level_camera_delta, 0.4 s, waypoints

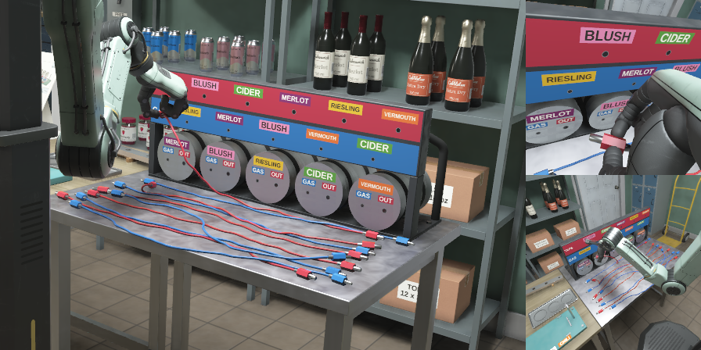R -222 360 1840, -11 93 34, 96 1 29, 3, tips 21 40 128, 25 69 129, 8 55 76, -14 52 67. Base. Camera 558, 2 25 97, 100 -7 0

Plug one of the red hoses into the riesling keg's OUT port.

R651557463502550507497t503515492i502489495m500500500r500500500 B500500500
